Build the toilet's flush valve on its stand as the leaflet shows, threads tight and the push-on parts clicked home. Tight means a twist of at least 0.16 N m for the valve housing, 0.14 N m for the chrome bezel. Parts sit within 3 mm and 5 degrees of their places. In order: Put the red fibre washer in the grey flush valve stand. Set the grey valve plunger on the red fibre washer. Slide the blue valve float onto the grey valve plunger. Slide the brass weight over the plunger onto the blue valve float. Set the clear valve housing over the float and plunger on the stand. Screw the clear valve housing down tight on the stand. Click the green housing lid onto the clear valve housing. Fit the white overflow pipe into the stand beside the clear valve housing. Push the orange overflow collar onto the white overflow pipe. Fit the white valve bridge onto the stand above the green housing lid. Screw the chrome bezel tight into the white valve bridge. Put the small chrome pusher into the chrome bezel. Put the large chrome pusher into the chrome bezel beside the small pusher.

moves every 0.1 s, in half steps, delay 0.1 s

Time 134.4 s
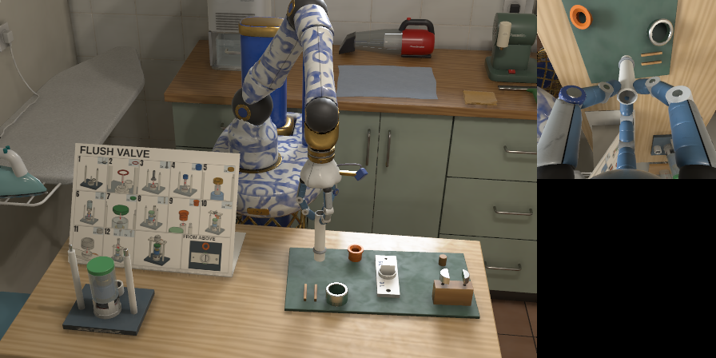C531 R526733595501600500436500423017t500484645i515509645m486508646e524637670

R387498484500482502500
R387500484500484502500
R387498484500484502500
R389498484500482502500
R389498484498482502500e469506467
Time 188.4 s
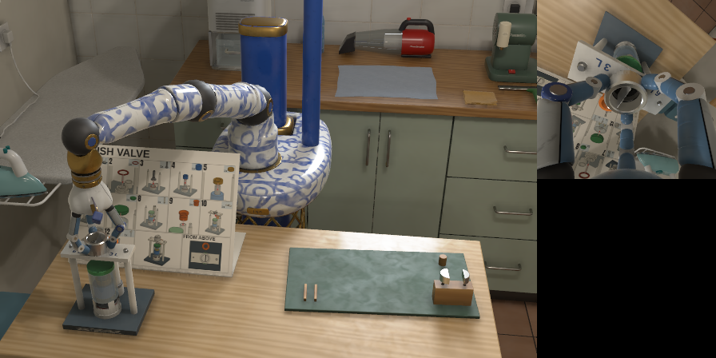C531 R408727563500600500402500522047t500469646i526514646m471518646e458674626

R502502500500594500500
R502500500500596500500
R502500500500598500500
R502502500498598500500
R502502500498596500500
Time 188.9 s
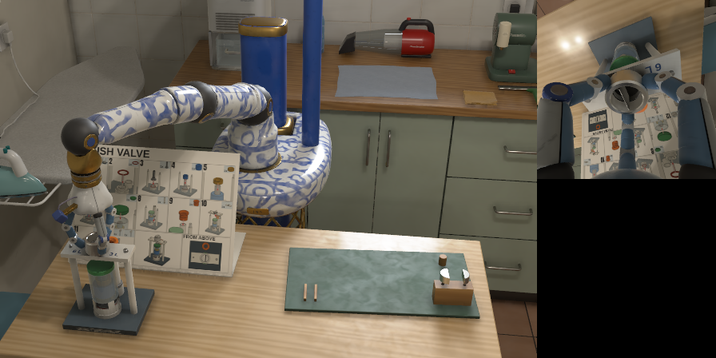C531 R407727563500600500455500589047t500470646i527514646m473519646e459675625

R504500499498594498500i489498497m506490497
R502502498500578498500e501514494
R502502500500556500500i485502497m504490498
R504500499500530500500t500505499i484506497m505489498
R504500499500512500500m504487497
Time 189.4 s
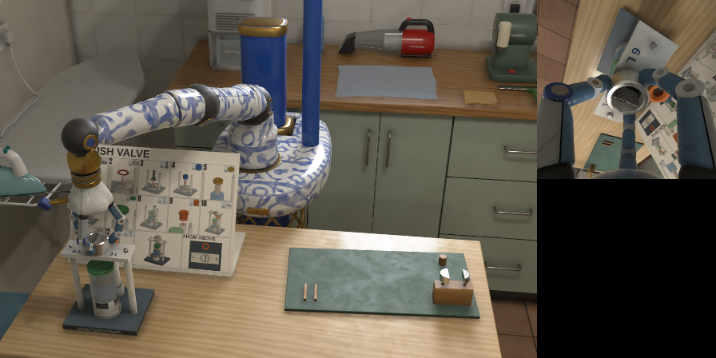C531 R407727563500600500521500598046t500471646i530507646m474520646e460676624

hold
hold
Rt500504498i489501497m505493498
R504502499t500501500i496500500m503500500
Rt500499500i500499500m501503500
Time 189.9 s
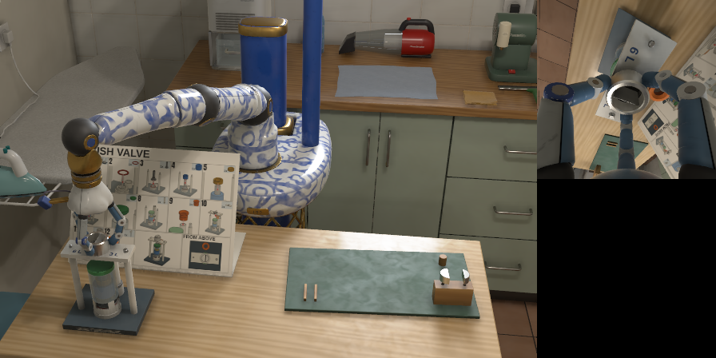C531 R407727563499600500524500597047t500470646i529513646m472517646e460676624

R504498499t500498500i500501500m500503500
R504484499t500498500i500501500m499503500
R508464500500498500500t500499500i498500499m500501500
R529444503500488500500t500497500i500501499m497502500
R554438504500476500500m498501500
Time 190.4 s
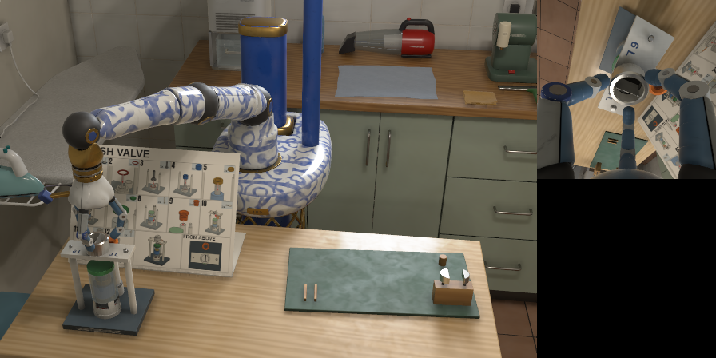C531 R409722563500600500522500597052t500468646i532514647m472520646e460675625

R576462504500466500500t500497500i501502500m499500500
R591494505500460500500i500502500m500498500
R597512508502458500500i499502500m500497500
R599516508502458500500t500501500i498502500
R597518506502456500500t500502500i496499500m502497500
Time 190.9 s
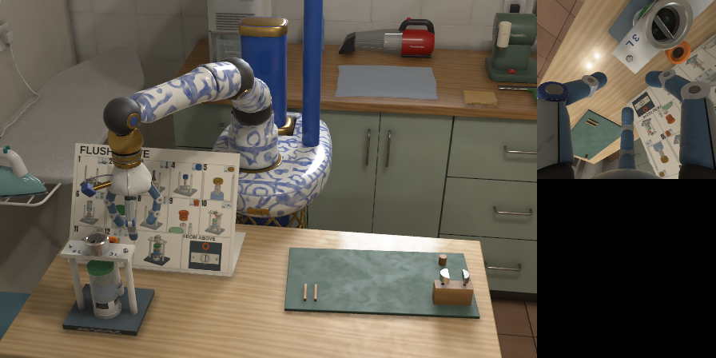C531 R432718565500600500488500599055t500465646i531517646m470519646e480661628

R599518506500456500500t500501500i499500500m500499500
R599518506500458500500t500502500i497499500m502498500e568476526
R597518508502458502500t500505499i493496498m507496498
R597520506502456500500t500500501i499500500m500500501
R599520506500456500500t500503499i496498499m504498499
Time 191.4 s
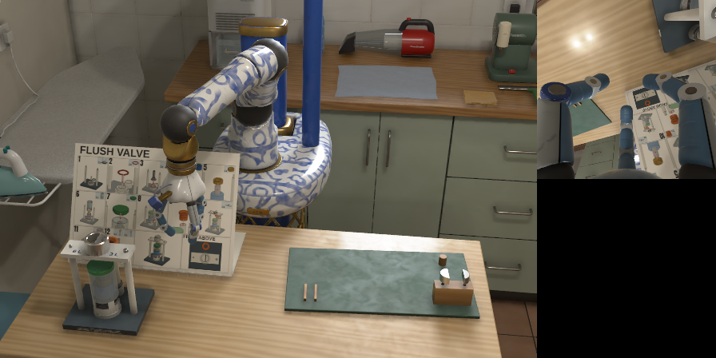C531 R458723566499600500449500586044t500469646i525515645m474515645e500653635

R599520506500458500500t500500501i503501501m498501501
R599520506502458500500i501501501m500500501
R597518506502458500500t500502500i498499500m502498500
R599520506500456500500t500501500i500500501m501499500
R599520506500456500500t500503499i497498499m503498499
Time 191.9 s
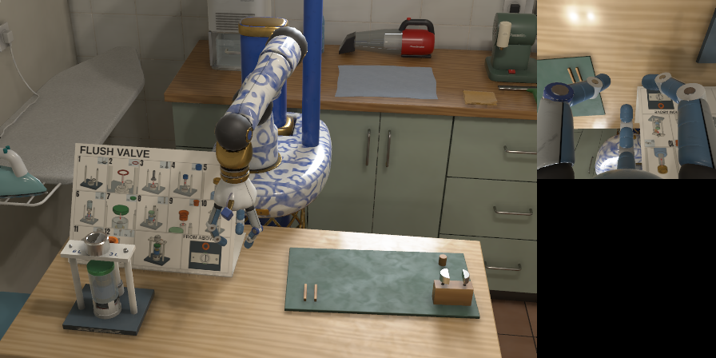C531 R485729568499600500419499559043t500470646i525515646m474515646e511649642

R599520506500458500500t500499500i501500500m500501500
R599520506502458498500t500503499i496498499m504498499
R599520506502458498500t500501501i500500501m500500501
R597520506500458500500t500502500i498499500m502499500e534508510
R597520508500456500500t500500501i500500501m500500501e536510509
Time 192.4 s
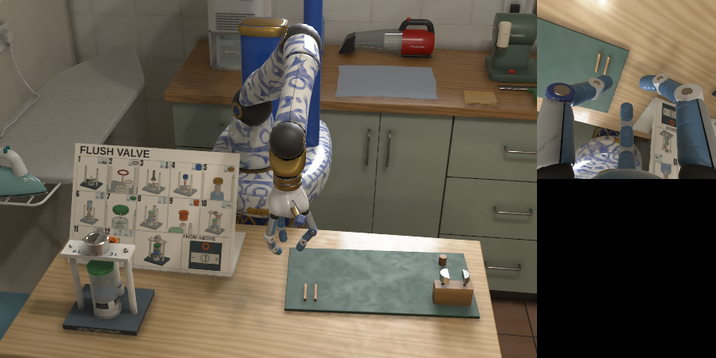C531 R512735570500600500402500522039t500472646i523514646m477514646e519649647

R599520508500456498500t500502499i497498499m503498499
R599520506500458498500t500506498i493496497m507496497
R599520508500458500500t500501500i499499500m501499500
R599520508500456500500t500503499i497498499m503498499
R599520508500456500500t500498501i502501501m498501501
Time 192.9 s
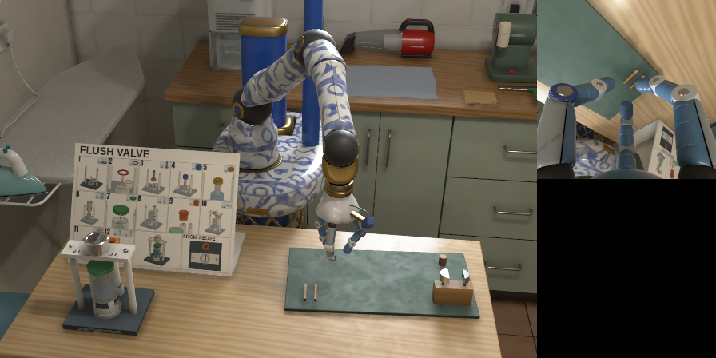C531 R539740572499600500402499481031t500475646i520511645m480511645e528652648

R597520506500458498500t500502499i497498499m503498499
R599520506500458498500t500499501i502501501m498501501
R599520508500456498500t500501500i499500500m501500500
R597520508500456498500t500503499i496498499m504498499
R597520508500456498500t500502501i500500501m500500501
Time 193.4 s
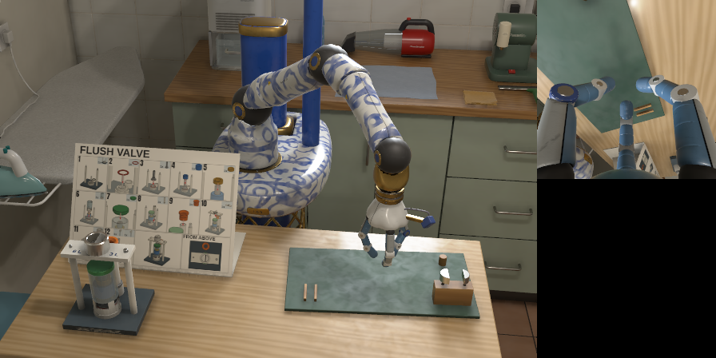C531 R566746573499600500418500443030t500476646i519511645m481511645e536661646

R595520509500458500500t500501500i499499500m501499500
R589520508500462500500t500499501i502501501m498501501
R570514505500470498500t500501500i499500500m501500500
R545510504500478498500t500504499i495497498m505497498
R523504502t500501500i500500501m500500501
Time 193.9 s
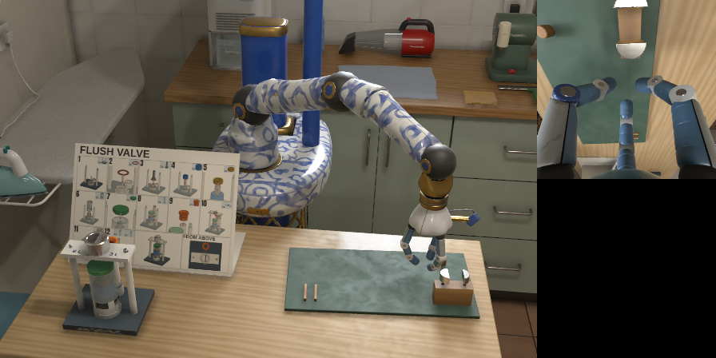C531 R588750575499600501442500419026t500478646i518510646m482510646e544676642

Ri502501501m498501501
R500500500500500498500t500498501
hold
hold
hold
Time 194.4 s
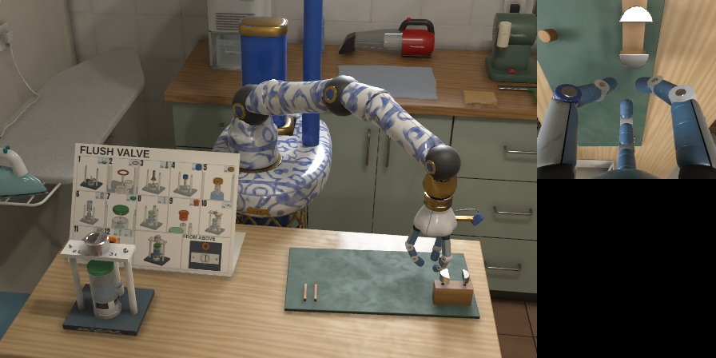C531 R590751575500600500444500417027t500478646i518511646m482511646e545679641

B500506500
B500516500
B500526500
B500532500
B500534500
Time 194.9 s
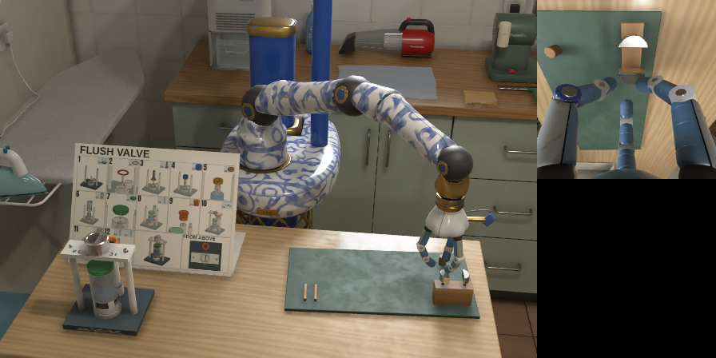C531 R598751574500600500444500417027t500478646i519511646m481511646e551678641

B500532500
B500526500
B500517500
hold
hold
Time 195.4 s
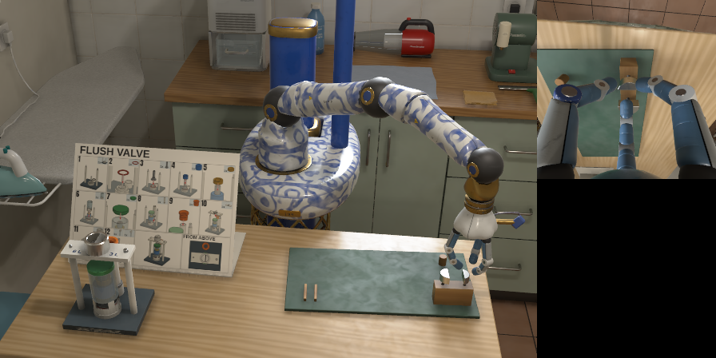C531 R611751572500600500444500417027t500478646i519511646m481511646e565679639

hold
hold
hold
hold
hold
